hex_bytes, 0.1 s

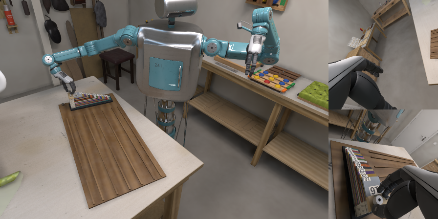R -570 808 1262, 0 100 0, 92 0 -39, 26, tips 15 27 124, 24 67 125, 6 68 125. L 396 426 931, 0 100 0, 23 0 97, 96, tips 15 12 123, 21 -106 124, 4 -106 125. Base. Camera 937, 3 59 81, 100 -5 0

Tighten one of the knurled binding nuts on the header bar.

8057F27FF7FF800828C6B7FE8208018007DF8008017D6800800800800800800800000800800800800800800800800800800800800
